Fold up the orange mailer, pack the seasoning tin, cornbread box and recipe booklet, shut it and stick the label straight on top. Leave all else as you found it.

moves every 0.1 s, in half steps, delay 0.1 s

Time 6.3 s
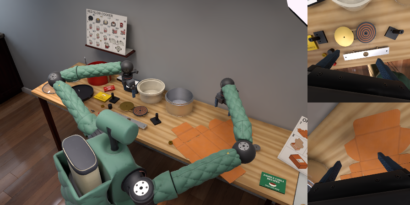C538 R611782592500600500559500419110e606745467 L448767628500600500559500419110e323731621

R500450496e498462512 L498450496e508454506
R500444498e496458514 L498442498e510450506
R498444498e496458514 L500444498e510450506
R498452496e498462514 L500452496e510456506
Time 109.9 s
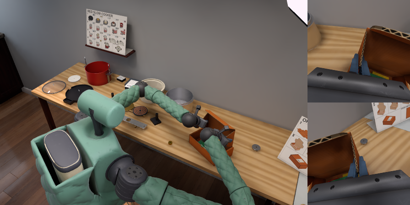C538 R608782522573556538546501411013e592765376 L578782564561556556568500427011e464761632

R506494478494426504500 L480492518498576506500e376486567
R504486476492428504500 L478488518498572508500e386480555
R508486476492434506500 L480490516498566508500e400476543
R508478466494442506500 L470480516498560508500
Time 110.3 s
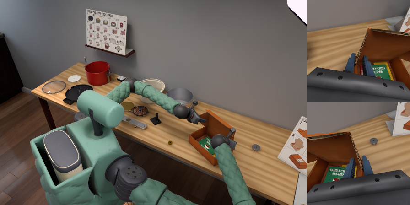C538 R609781518549560563580499440022e585758358 L575781567577559525530501405022e445758643

R500452442496450502500 L444456520498550506500
R498440430496456502500 L432442524500544506500
R510454446492454502500 L452456532502548508500
R526478470490450500500 L480476538502552510500e448454512
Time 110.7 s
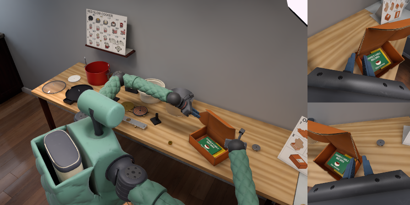C538 R610773507521563574596499473022e577750342 L565773571577563495492502400022e423749650

R538488482490446500500 L494488544502552512500e470460508
R540492486490446500527 L498492544502554510528e486482504
R540504508494444500500 L520506540502556506500
R540520534498444500500 L544520536500556502500
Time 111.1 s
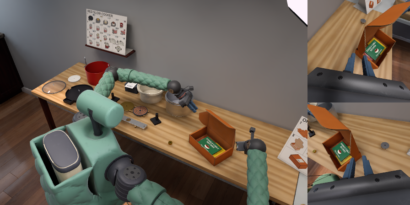C538 R617770502493569572599498511022e578749344 L563770579565569469455502411022e414742652

R546532548500444500500 L558532532500556500500
R540530542500452500500e551528606 L550530526500548498500
R518514522500476500500 L524512512500526498500
R498496504500494498500 L500496500
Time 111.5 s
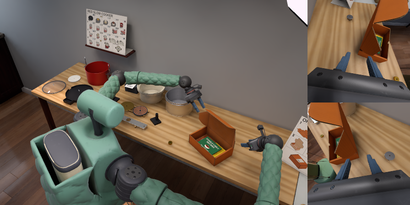C538 R628777511463569563586499551049e589756365 L575777587546570445423501437050e427751649

R490490494
L492494498500498500500
hold
hold
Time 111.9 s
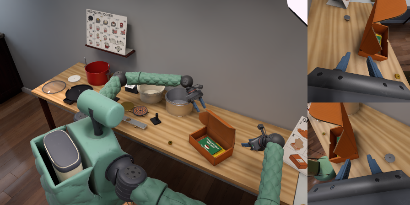C538 R627776510464569563586498551049e589755364 L574776586546570445422502437050e427751649

hold
hold
R494492496 L494492498
hold
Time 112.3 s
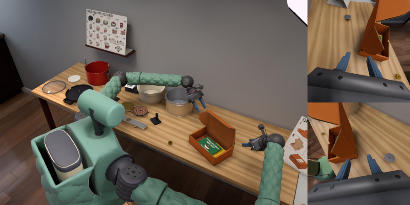C538 R628777511464569562586499551049e589756365 L575777587546570445422501437050e427751649

hold
hold
R482508516502494496500e510522524 L510510488502512496500
R462518530504490492500 L520520474506520492500
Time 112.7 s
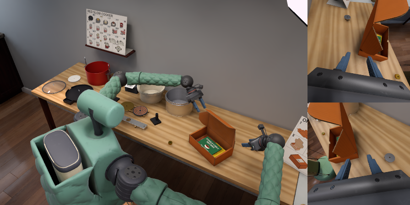C538 R627776510464569562586498551049e589756365 L575776586546570445422502438050e429753649

R452516526 L510518460504514494500
R448500514502498498505 L492500456502504496504
R446496512 L488498450
R448496522 L498496448500500500500e532500490
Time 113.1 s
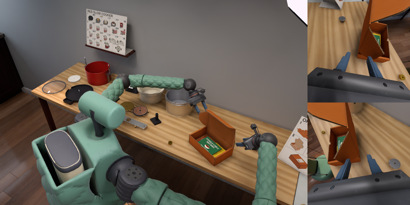C538 R619780515463569562583495555049e589758365 L577780579543569442417506445053e432755648

R456498530 L510498450e538500488
R460500536500500500490 L516500452500500500490e542502486
R470498540 L520500460e546504484
R480494540500500500474 L526496468500500500474e544506484
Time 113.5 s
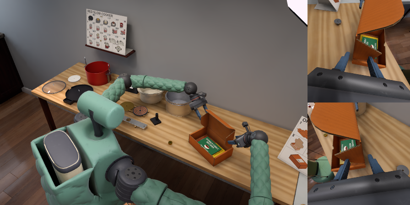C538 R609780522464569562583494555054e590759369 L579780567543570443417506445054e439754645

R488494536 L526494480e542506484
R494496530500500500480 L522494484498500500480e536504486
R500496520 L516496494
R504496512500500500497 L512496502500500498500
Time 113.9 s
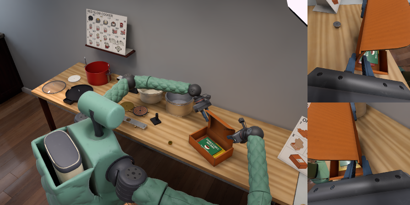C538 R608780528463569562583495555011e592760374 L584780563543570442417505445012e444753644

R504496506
R500496502
hold
R498496500500502498495 L498498500500500500494
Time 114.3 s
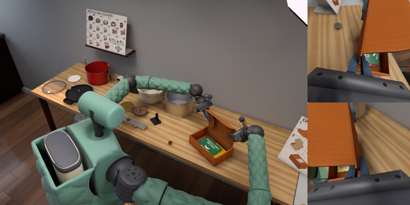C538 R609780530463569562583495555008e593760375 L586780564543569442417506445012e445753643

L498498500500500500494
L498496500500500500494
L496498500
hold
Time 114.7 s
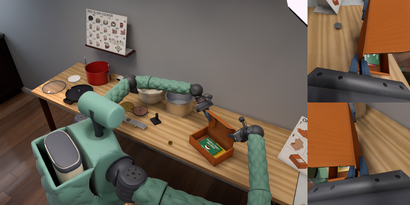C538 R609780529463570561583495556007e593760375 L586780564543570442416506445006e446753643

hold
L496498500500498500490
hold
R498496500500502500515 L496498500500498500517
hold
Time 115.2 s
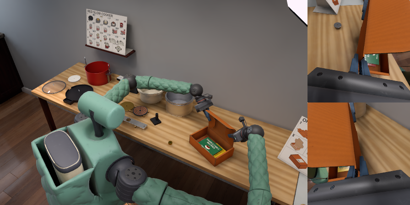C538 R609780530463570561583495556007e593760376 L586780564542570442416506445005e446753643

hold
hold
R496496502500502500497 L498496500
hold
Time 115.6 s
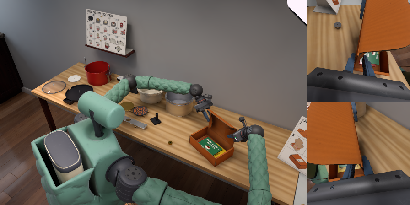C538 R609780529463570562583495556022e593760375 L586780564543570442417505445022e445753643

hold
hold
R496496498502500500522 L496496500500500498519
R494498488 L484496502
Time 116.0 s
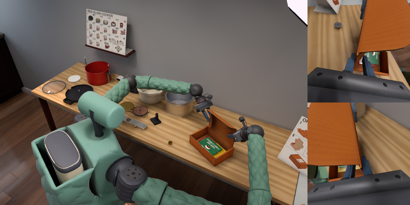C538 R609780530463569562583495555020e593760375 L586780564543570442417506445022e446753643

R494498474500500498532 L472498508500500500529
R498498464e492498478 L464498516
R506498460e492494478 L462498524
R522496462 L470496538
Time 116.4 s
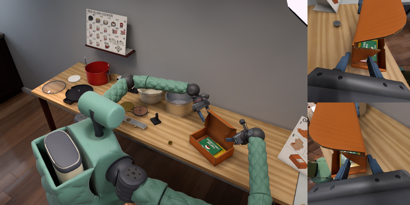C538 R609780523464570562583494555052e591759370 L580780566543570442417506445052e441754645

R530496468 L480496546
R524498480 L490498532
hold
L498498500
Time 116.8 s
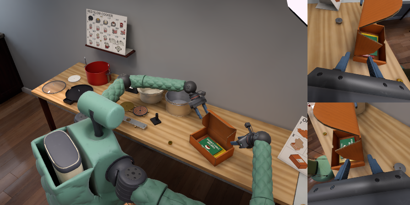C538 R614780518464569562583494555052e589758366 L577780573543570442417506445052e435755647

hold
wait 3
R496496502
hold
R496496500 L496496500
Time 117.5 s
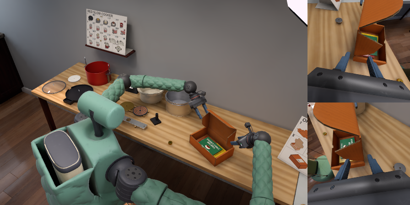C538 R614780518464570562583494555052e589758366 L577780573543570442417506445052e435755647

hold
hold
R506436488486502498500 L502462528500500506500e516484496
R514378480470502494500 L512436558500498514540e532464492
R504354496460500484500 L534464574504500518540e552468484
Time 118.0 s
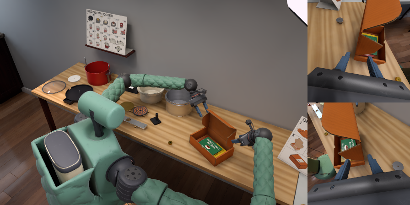C538 R615771516465574558583497555052e590756367 L578775577541571442417503445052e435753647

R488366522454500474505 L560522572510500520540e584488470
R474394564452500468500 L586566536514500522540e612498453
R462426594452500468500e535406668 L598586487516500520531
R445464606454500470500 L590598440516502518500
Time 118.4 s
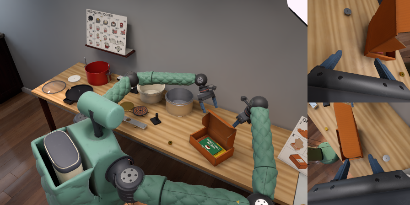C538 R611746527483595526583500555057e598733395 L595784587527581449417493445110e456748639

R431486600460500472500 L574596414514500514500
R434508580468500478500 L554584412510500506500
R446520560478500484500 L542564422e572530448
R468542530488500490500 L522536454e546520466
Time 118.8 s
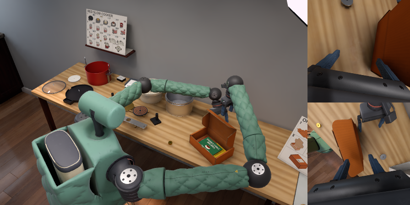C538 R600746544497600503583501555057e600724417 L608801572521586453417491445110e471752629

R480558506496500496505 Le522516482
R484554490
R480544488 L498500496500500500500
R480538488e502520498 L502514484
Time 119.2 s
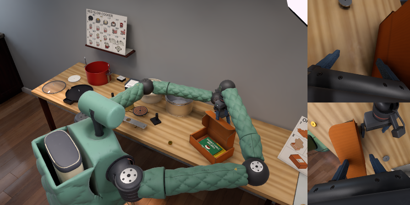C538 R596758545500600500583500555062e600726421 L610804568522586454417492445110e475753626

R480536490500500500495 L504526472
R476534488496500504500 L502526470
R470532484494500510497 L500518478
R464536480490500514500 L500508486
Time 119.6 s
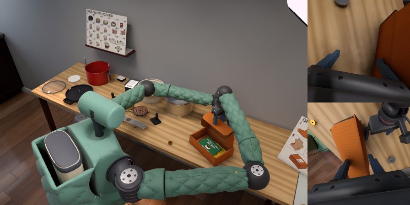C538 R591765542498600498583503555057e600730419 L611809562521586454417491445110e477756624

R460542476488500518514 L498500496
R462550478488500518500
R468556480490500514508
R474556484498500502500e502534492
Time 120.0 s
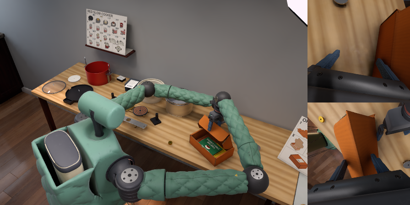C538 R584775537485598490582518554079e601735418 L611810561522586454417491445110e478757624

R478554486508500490500e500522484
R480550488516500476497e500520474 Le512506490
R484546492522500468500
R488538494520500470500
